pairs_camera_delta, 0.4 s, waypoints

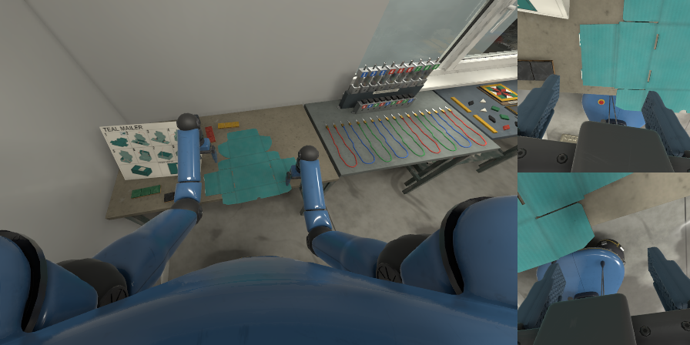R 195 47 871, 0 53 85, 100 -6 4, 94. L -257 -60 820, 0 53 85, 100 -6 4, 94. Base. Camera 858, 0 -53 -85

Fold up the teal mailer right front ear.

R: position x=+0 y=+0 z=+1 | L: position x=+0 y=+0 z=+1 | base forward=+61 left=-29 turn_left=+3.1
